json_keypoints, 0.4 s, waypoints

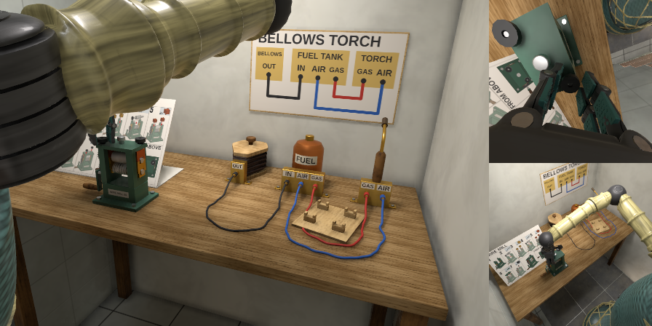R 657 113 199, 0 0 -100, -74 68 0, 33. Base. Camera -169 -507 474, 91 23 -34, 25 -97 3
{"arm": {"points": [657.1, 112.5, 319.2, 676.4, 94.9, 199.0, 637.0, 131.0, 199.3]}, "base": [0.0, 0.0, 0.000]}

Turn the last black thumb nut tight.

{"arm": {"points": [657.2, 112.2, 319.0, 667.9, 97.0, 198.9, 645.9, 128.5, 199.1]}}
